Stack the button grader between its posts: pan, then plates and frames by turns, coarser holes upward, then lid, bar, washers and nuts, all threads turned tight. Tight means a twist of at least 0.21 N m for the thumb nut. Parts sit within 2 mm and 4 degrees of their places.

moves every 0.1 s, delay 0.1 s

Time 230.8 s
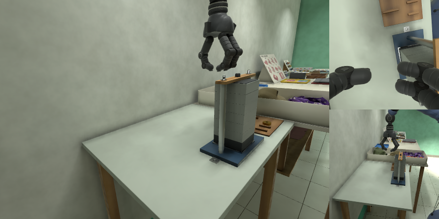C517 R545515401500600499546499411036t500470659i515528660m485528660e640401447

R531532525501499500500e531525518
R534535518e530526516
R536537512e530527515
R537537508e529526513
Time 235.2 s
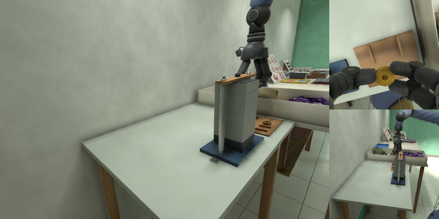C517 R585534415499600500590501545017t500478659i515517660m485518660e679430463

R492482479500457499500e486488498
R491484478500457500500e484486496
R490485478500456500500
R489485478500456500500
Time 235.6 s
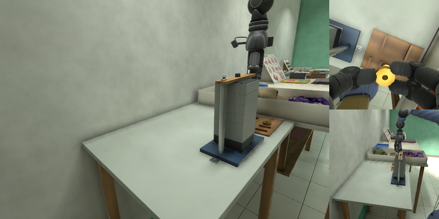C517 R582526407500600500542500591017t500478659i515517660m485518660e672422461

R488484480500456500500e483487495
R486482483499458500500e485484494
R484480485499464500500e485474490
R482478486500472500500e485469488
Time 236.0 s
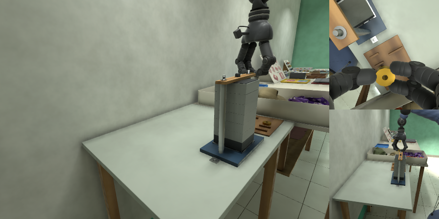C517 R576519398500600500476500597017t500478659i515517660m485518660e663415458

R482476481500484500500e483464484
R484476475e482467483
R489480476e486479488
R494488482e492492495
